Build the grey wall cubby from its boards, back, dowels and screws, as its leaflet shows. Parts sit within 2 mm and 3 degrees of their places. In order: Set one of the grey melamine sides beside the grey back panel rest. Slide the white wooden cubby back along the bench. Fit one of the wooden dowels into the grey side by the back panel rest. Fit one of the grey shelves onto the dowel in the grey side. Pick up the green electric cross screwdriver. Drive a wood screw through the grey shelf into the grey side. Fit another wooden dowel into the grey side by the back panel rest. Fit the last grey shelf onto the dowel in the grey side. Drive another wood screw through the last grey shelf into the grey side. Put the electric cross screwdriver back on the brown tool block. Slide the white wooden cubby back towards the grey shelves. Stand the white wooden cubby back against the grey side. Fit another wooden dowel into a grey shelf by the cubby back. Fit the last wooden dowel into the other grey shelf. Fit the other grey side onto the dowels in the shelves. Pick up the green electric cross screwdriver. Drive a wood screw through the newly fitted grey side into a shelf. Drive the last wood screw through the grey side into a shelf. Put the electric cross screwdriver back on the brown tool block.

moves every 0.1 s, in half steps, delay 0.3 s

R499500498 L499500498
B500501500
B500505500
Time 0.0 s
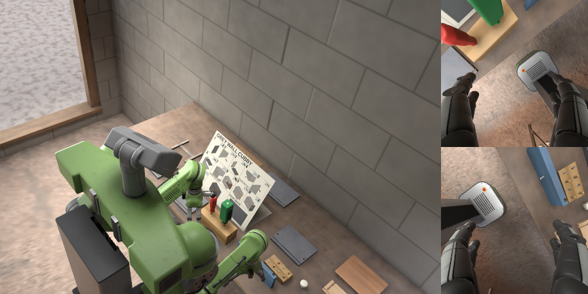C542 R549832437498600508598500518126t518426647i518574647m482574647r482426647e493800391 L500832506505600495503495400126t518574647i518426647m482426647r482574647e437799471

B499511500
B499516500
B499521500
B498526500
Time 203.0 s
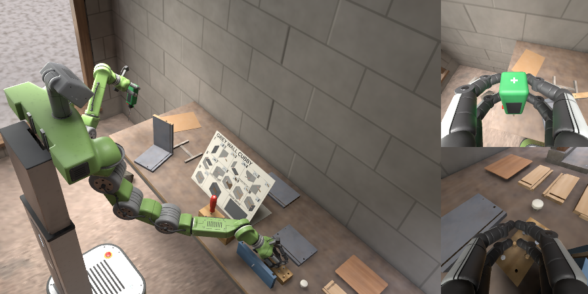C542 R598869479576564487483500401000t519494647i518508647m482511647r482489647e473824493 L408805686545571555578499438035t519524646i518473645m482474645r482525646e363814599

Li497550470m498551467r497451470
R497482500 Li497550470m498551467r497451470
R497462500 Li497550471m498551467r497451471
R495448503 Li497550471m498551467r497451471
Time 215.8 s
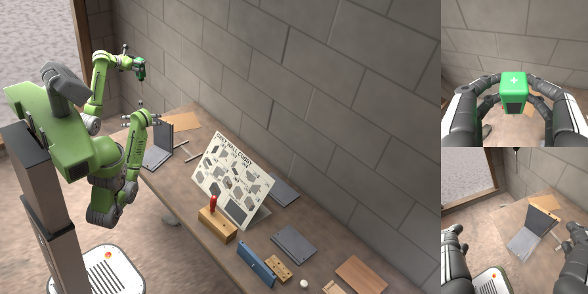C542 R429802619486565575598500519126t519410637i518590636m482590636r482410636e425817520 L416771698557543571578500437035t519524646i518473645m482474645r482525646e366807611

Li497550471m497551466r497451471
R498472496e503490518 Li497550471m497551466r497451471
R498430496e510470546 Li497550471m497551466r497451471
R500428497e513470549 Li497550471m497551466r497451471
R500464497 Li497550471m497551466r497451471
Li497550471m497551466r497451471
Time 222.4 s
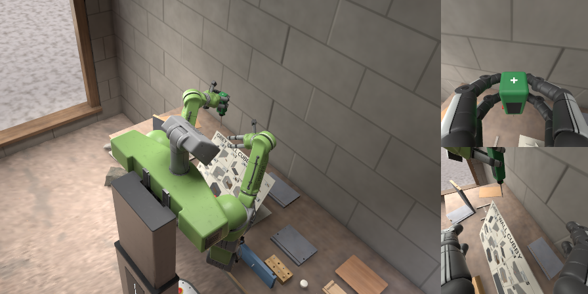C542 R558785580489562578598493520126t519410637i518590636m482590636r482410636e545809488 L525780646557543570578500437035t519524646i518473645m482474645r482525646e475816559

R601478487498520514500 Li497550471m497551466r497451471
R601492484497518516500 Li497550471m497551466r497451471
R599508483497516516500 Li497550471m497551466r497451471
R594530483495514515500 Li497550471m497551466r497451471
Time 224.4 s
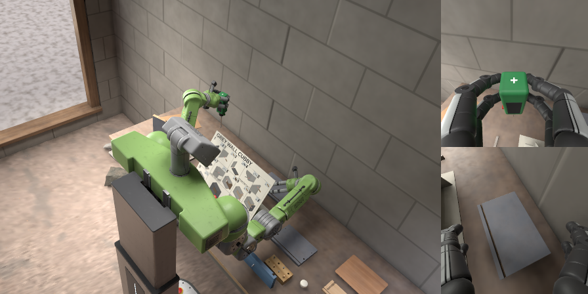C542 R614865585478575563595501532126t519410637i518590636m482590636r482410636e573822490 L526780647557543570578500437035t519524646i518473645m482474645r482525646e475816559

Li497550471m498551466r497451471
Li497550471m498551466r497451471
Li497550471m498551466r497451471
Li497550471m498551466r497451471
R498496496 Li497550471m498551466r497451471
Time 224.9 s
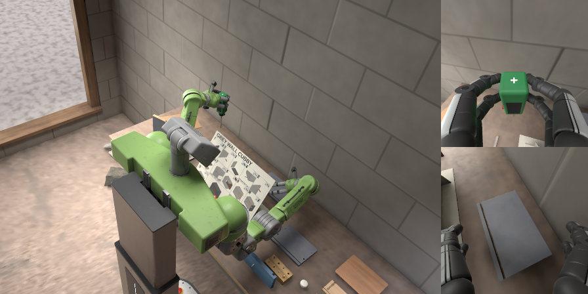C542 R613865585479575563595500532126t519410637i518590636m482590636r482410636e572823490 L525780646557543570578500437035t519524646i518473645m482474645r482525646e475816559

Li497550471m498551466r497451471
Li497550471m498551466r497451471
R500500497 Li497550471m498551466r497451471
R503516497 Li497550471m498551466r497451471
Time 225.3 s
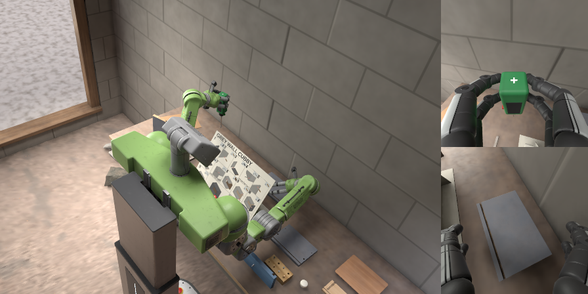C542 R613865585479575563595500532126t519410637i518590636m482590636r482410636e572823490 L525780646557543570578500437035t519524646i518473645m482474645r482525646e475816559

R508534497502498501500 Li497550471m498551466r497451471
R508542497 Li497550471m498551466r497451471
R505538497501498498500 Li497550471m498551466r497451471
R503534497 Li497550471m498551466r497451471
R500530497 Li497550471m498551466r497451471
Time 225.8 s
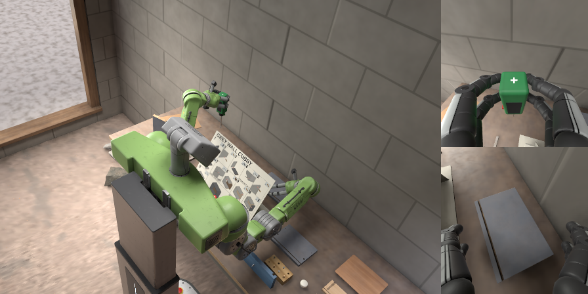C542 R614869585478574563595501532126t519410637i518590636m482590636r482410636e573823490 L525780646557543570578500437035t519524646i518473645m482474645r482525646e475816559

R498518496 Li497550471m498551466r497451471
Li497550471m498551466r497451471
Li497550471m498551466r497451471
Li497550471m498551466r497451471
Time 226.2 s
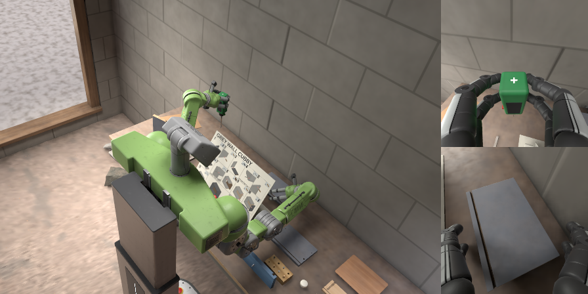C542 R615877585478574563594500533126t519410637i518590636m482590636r482410636e574824491 L526780646557543570578500437035t519524646i518473645m482474645r482525646e475816559

Rt500503502i500498501m500499501r500501501 Li497550471m498551466r497451471
Rt500509506i500493505m500493505r500507505 Li497550471m498551466r497451471
Rt500513508i500488508m500489508r500512508 Li498550471m498551466r497451471
Rt500512508i500489508m500488508r500512508 Li498550471m498551466r497451471
Rt500510504i500488506m500488506r500512506 Li498550471m498551466r497451471
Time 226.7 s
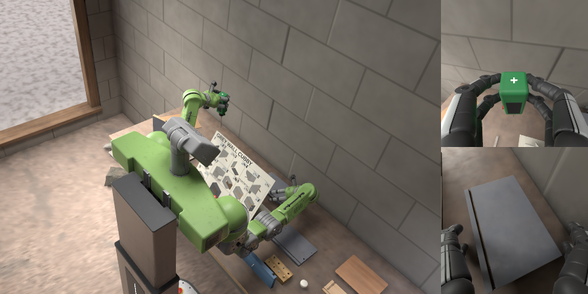C542 R615878585478574563594500533126t519410637i518590636m482589636r482410636e574824491 L525780646557543570578500437035t519524646i518473645m482474645r482525646e475816559

Rt500498499i500498501m500495502r500502501 Li498550471m498551466r497451471
Rt500502499i500490502m500488504r500511503 Li498550471m498551466r497451471
Rt500509502i500481505m500477507r500522506 Li498550471m498551466r497451471
Rt500514504i500475505m500471507r500527507 Li498550471m498551466r497451471
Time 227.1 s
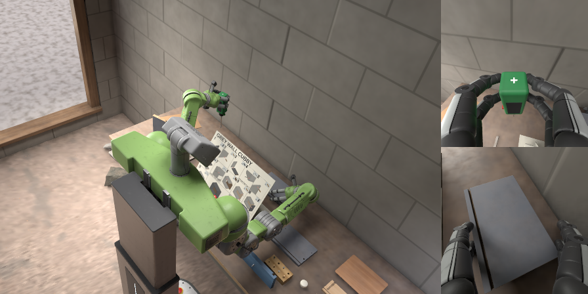C542 R615878585478574563594500533126t519425646i518578645m482580644r482421644e574824491 L526780646557543570578500437035t519524646i518473645m482474645r482525646e475816559

Rt500511503i500481504r500527507 Li498550471m498551466r498451471
Rt500488496i500514496m500497501r500503501 Li498550471m498551466r498451471
Rt500492498i500519496m500496502r500506503 Li498550471m498551466r498451471
Rm500495503r500508504 Li498550471m498551466r498451471
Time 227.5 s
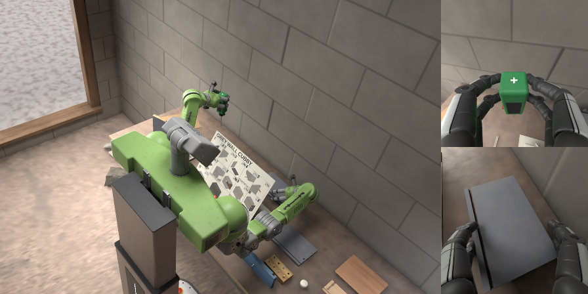C542 R615878585478574563594499533111t519433647i518560649m482576644r482423644e574824491 L525780646557543570578500437035t519524646i518473645m482474645r482525646e475816559

Rt500501501m500493504r500509505 Li498550471m498551466r498451471
Rm500491505r500511505 Li498550471m498551466r498451471
Rm500490504r500512504 Li498550471m498551466r498451471
R504500483m500489504r500513504 Li498550471m498551466r498451471
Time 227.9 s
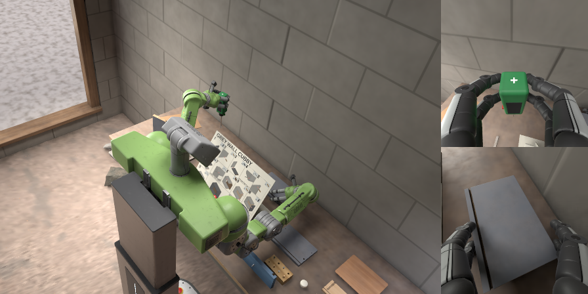C542 R615878585478574563594499533126t519427646i518571647m482578644r482422644e574824491 L525780646557543570578500437035t519524646i518473645m482474645r482525646e475816559

R511500462m500487504r500514504 Li498550471m498551466r498451471
R517500446m500486505r500514504 Li498550471m498551466r498451471
R521500439500502503500m500485505r500515505 Li498550471m498551466r498451471
R522500435m500484505 Li498550471m498551466r498451471
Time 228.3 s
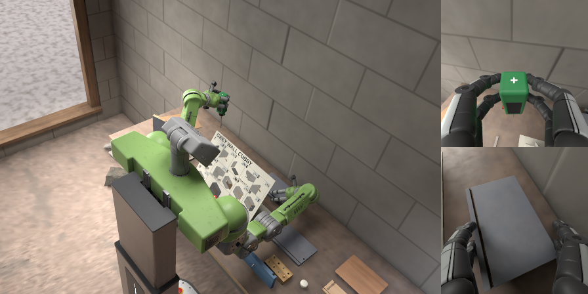C542 R616877583478574563594499534126t519428647i518572646m482578645r482423645e574825490 L525780647557543570578500437035t519524646i518473645m482474645r482525646e475816559

R521500433500502500500m500483506r500516505 Li498550470m498551466r498451471
R522502435m500483506r500517505 Li498550470m498551466r498451471
R522502437m500482506r500519506 Li498550471m498551466r498451471
R520500440m500481506 Li498550471m498551466r498451471
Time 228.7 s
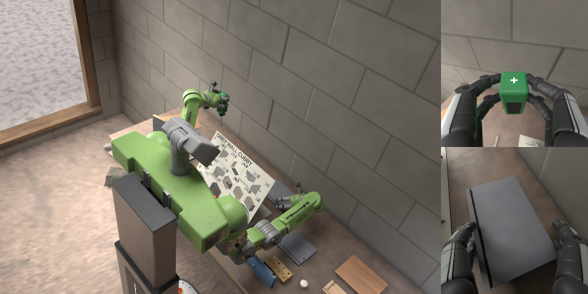C542 R621877570479574564595499532126t519428647i518572646m482577645r482423645e573829483 L525780646557543570578500437035t519524646i518473645m482474645r482525646e475816559

R517500446499502502500m500480506r500520506 Li498550471m498551466r498451471
R510502464r500521506 Li498550471m498551466r498451471
Rm500479506r500522506 Li498550470m498551466r498451471
Rm500478506r500523506 Li498550470m498551466r498451471
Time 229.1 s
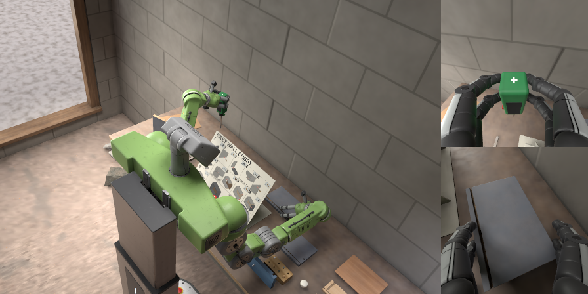C542 R625877558480574564595499532126t519428647i518572646m482577645r482424645e573831476 L525780646557543570578500437035t519524646i518473645m482474645r482525646e475816559

Rm500477506 Li498550471m498551466r498451471
R500502497500500503500r500524506 Li498550471m498551466r498451471
Rm500476507r500525507 Li498550471m498551466r498451471
Rm500475507r500526507 Li498550471m498551466r498451472
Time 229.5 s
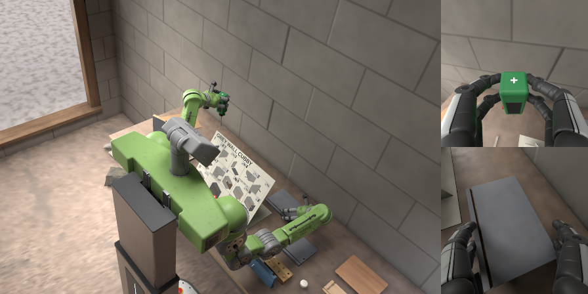C542 R626877555480574564595499531126t519428647i518572646m482576645r482424645e573832474 L525780646557543570578500437035t519524646i518473645m482474645r482525646e475816559

Rr500527507 Li498550471m498551466r498451472
Rm500474507r500528507 Li498550471m498551466r498451471
Rt500498500i500502500m500476508r500527508 Li498550471m498551466r498451471
Rt500492497i500508497m500482506r500520506 Li498550471m498551466r498451471
Rt500490495i500511495m500487504r500515504 Li498550471m498551466r498451471
Rt500492495m500488503r500514503 Li498550471m498551466r498451471
Ri500505497m500490503r500513503 Li498550471m498551466r498451471
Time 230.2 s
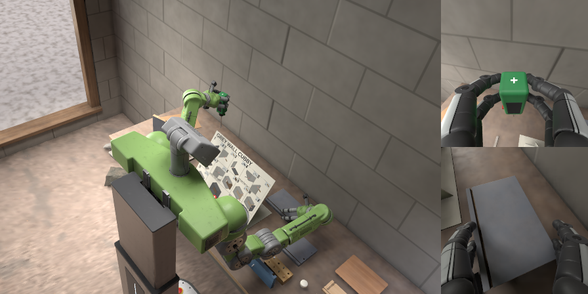C542 R626877555480574564595499531126t519426646i518574646m482576645r482424645e573832474 L525780646557543570578500437035t519524646i518473645m482474645r482525646e475816559

Rm500491503r500511503 Li498550471m498551466r498451471
Rm500492503r500510503 Li498550471m498551466r498451471
Rm500493502r500508503 Li498550471m498551466r498451471
Rm500494502r500507502 Li498550471m498551466r498451471
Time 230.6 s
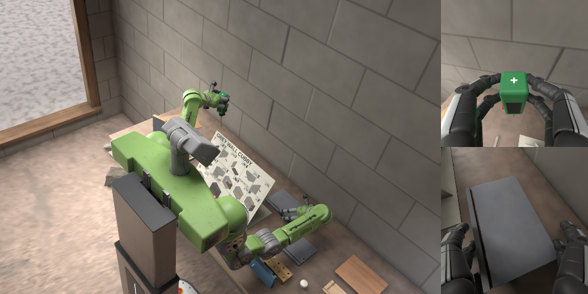C542 R626878555480574564595499531126t519417641i518583641m482577644r482423644e573832474 L525780646557543570578500437035t519524646i518473645m482474645r482525646e475816559

Rm500495501r500506502 Li498550471m498551466r498451471
Rm500496501r500504501 Li498550471m498551466r498451471
Rm500497501r500503501 Li498550471m498551466r498451471
Rm500498501r500502501 Li498550471m498551466r498451471
Rm500499501r500501501 Li498550471m498551466r498451471
Rm500500501r500500501 Li498550471m498551466r498451471
Rm500501500r500499500 Li498550471m498551466r498451471
Rm500501500r500498499 Li498550471m498551466r498451471
Rm500502499r500497498 Li498550471m498551466r498451471
Rr500496498 Li498550471m498551466r498451471
Rm500502499 Li498550471m498551466r498451471
Rm500502499 Li498550471m498551466r498451471
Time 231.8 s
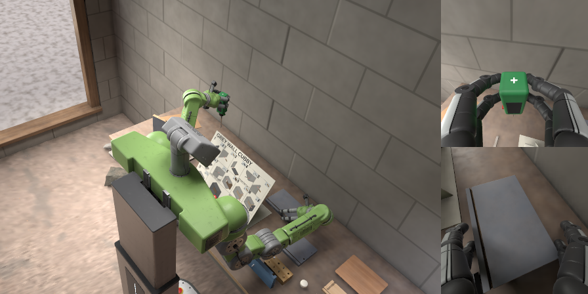C542 R626878555479574564595500531126t519417641i518583641m482580643r482421643e574832474 L526780646557543570578500437035t519524646i518473645m482474645r482525646e475816559

R498496499m500502499r500498499 Li498550471m498551466r498451471
R498484499t500498499i500502499m500503498r500497498 Li498550471m498551466r498451471
R498470499 Li498550471m498551466r498451471
R497466500494496495500 Li498550471m498551466r498451471
R493470502484492488500 Li498550471m498551466r498451471
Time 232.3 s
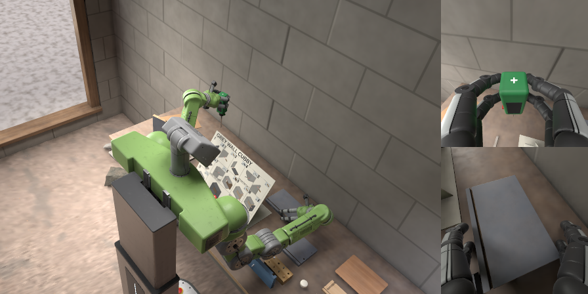C542 R626878555479574564595500531126t519417641i518583641m482582642r482417642e574832474 L526780646557543570578500437035t519524646i518473645m482474645r482525646e475816559

R489474509467486480500 Li498550471m498551466r498451471
R485478514451478471500 Li498550471m498551466r498451471
R483482517445474468500 Li498550471m498551466r498451471
R483484517446474471500 Li498550471m498551466r498451471
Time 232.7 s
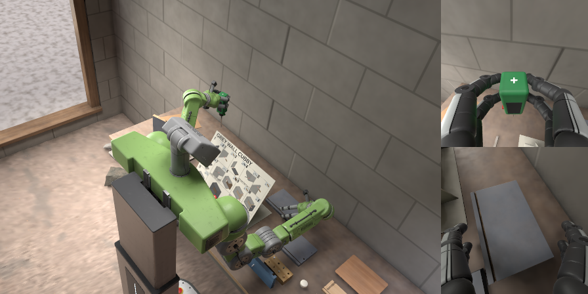C542 R626872555481578559594498534126t519415640i518585640m482585640r482415640e573829476 L526780646557543570578500437035t519524646i518473645m482474645r482525646e475816559

R483488514450474478500 Li498550471m498551466r498451471
R485490511455476482500 Li498550471m498551466r498451471
R490492505471486488500 Li498550471m498551466r498451471
R494494500488494495500 Li498550471m498551466r498451471
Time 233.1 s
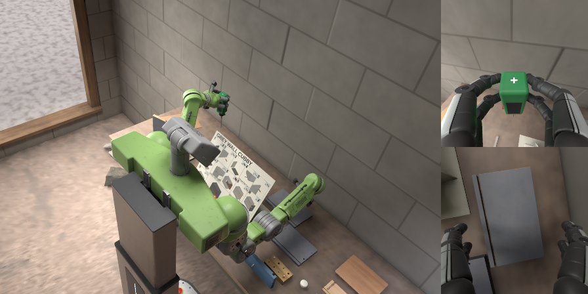C542 R623869558492597523585494552126t519415640i518585640m482585640r482415640e573819490 L526780646557543570578500437035t519524646i518473645m482474645r482525646e475816559

Li498550471m498551466r498451471
Li498550471m498551466r498451471
Li498550471m498551466r498451471
Li498550471m498551466r498451471
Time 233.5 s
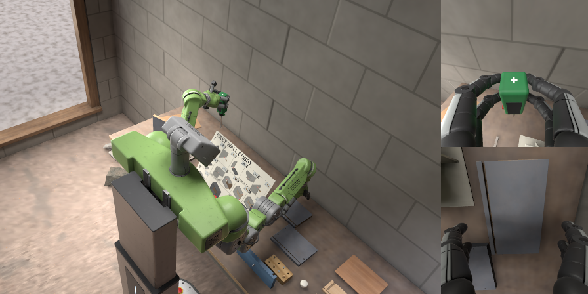C542 R621868559499600500579500562126t519415640i518585640m482585640r482415640e572811499 L525780647557543570578500437035t519524646i518473645m482474645r482525646e475816559

Li498550471m498551466r498451471
R500498497 Li498550471m498551466r498451471
Li498550471m498551466r498451471
Li498550471m498551466r498451471
R498516496 Li498550471m498551466r498451471
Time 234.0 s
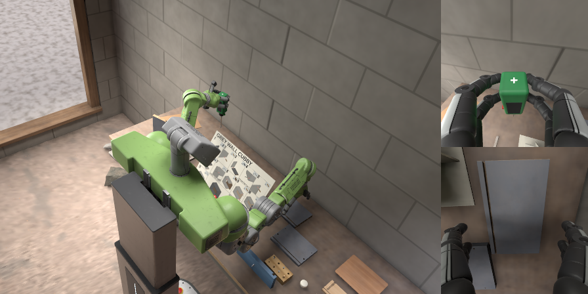C542 R621868559500600500578500562126t519415640i518585640m482585640r482415640e572811499 L525780647557543570578500437035t519524646i518473645m482474645r482525646e475816559

R498542499500500497500 Li498550471m498551466r498451471
R498556499 Li498550471m498551466r498451471
R498552499 Li498550471m498551466r498451471
R498536496 Li498550471m498551466r498451471
Li498550471m498551466r498451471
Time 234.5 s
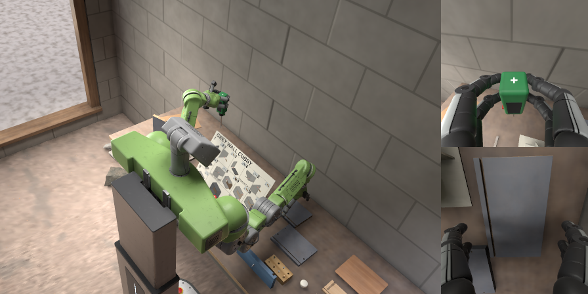C542 R621872559500600500578500562126t519415640i518585640m482585640r482415640e572813499 L525780646557543570578500437035t519524646i518473645m482474645r482525646e475816559

R498500496 Li498550471m498551466r498451471
Li498550471m498551466r498451471
Rt500502501i500497501r500501500 Li498550471m498551466r498451471
Rt500506504i500493504m500496503r500505503 Li498550471m498551466r498451471
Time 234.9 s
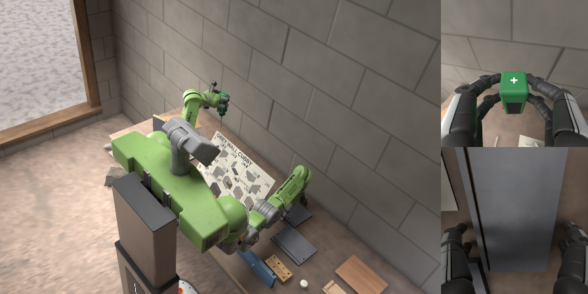C542 R621881559501600500578500562126t519415640i518585640m482585640r482415640e571816499 L526780647557543570578500437035t519524646i518473645m482474645r482525646e475816559

Li498550471m498551466r498451471
Rm500495503 Li498550471m498551466r498451471
Rt500503502i500495503m500494504r500504503 Li498550471m498551466r498451471
Rt500503501i500495502m500494503r500504502 Li498550471m498551466r498451471
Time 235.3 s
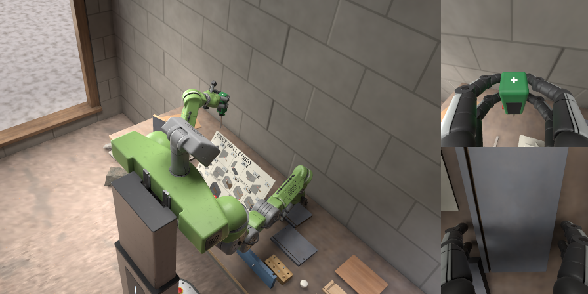C542 R621880559501600500578499562126t519417641i518583641m482584640r482416640e571816499 L525780646557543570578500437035t519524646i518473645m482474645r482525646e475816559

Rt500503502i500495502m500495503r500504503 Li498550471m498551466r498451471
Rt500503501i500496501m500494502r500505503 Li498550471m498551466r498451471
Rt500503501i500495501m500495501r500504502 Li498550471m498551466r498451471
Rt500504501i500494501m500495501r500507502 Li498550471m498551466r498451471
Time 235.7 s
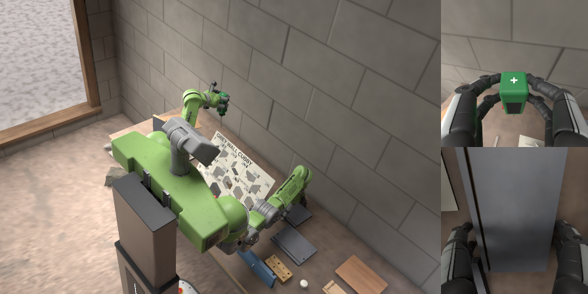C542 R621880559501600500578499562126t519422645i518576645m482578645r482421644e571816499 L525780646557543570578500437035t519524646i518473645m482474645r482525646e475816559

Ri500499500m500495500 Li498550471m498551466r498451471
Rt500504500m500497500r500499500 Li498550471m498551466r498451471
Rt500509503i500483504m500484504r500516505 Li498550471m498551466r498451471
Rt500526506i500455504m500458505r500543506 Li498550471m498551466r498451471
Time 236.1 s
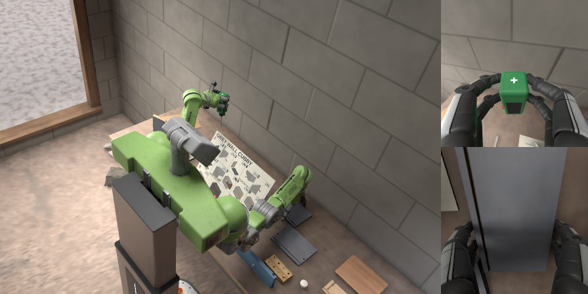C542 R621880559501600500578499562126t519426646i518571646m482571646r482426646e571816499 L525780646557543570578500437035t519524646i518473645m482474645r482525646e475816559

Rt500543505i500432496m500434497r500568499 Li498550471m498551466r498451471
Rt500547504i500430494m500431495r500572497 Li498550471m498551466r498451471
Li498550471m498551466r498451471
Li498550471m499551466r498451471
Ri500431493 Li498550471m499551466r498451471
Li498550471m499551466r498451471
R500482497 Li498550471m499551466r498451471
R500456497 Li498550471m499551466r498451471
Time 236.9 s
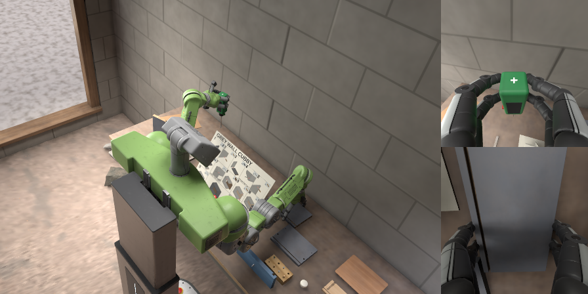C542 R621880559500600500578500562123t519429647i518568647m482568647r482429647e572816499 L525780646557543570578500437035t519524646i518473645m482474645r482525646e475816559

R506434487 Li498550471m499551466r498451471
R515428468 Li498550471m499551466r498451471
R529432445 Li498550471m499551466r498451471
R543436423 Li498550471m499551466r498451471
